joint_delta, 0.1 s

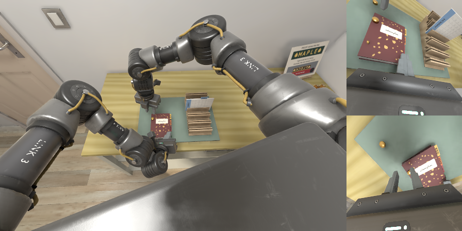R joints 89 4 -111 81 -69 2 26, 532 -51 873, 1 0 -100, -61 -79 0, 31. L joints 78 -14 -143 113 -5 -85 157, 385 -100 842, 70 -49 -53, -39 -87 29, 0. Torso joints 772. Base. Head -20 57. Camera 114 -24 1454, 51 -19 -84, -34 -94 0

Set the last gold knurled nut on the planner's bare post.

R509473465393518562336504 L496505503496498509495500
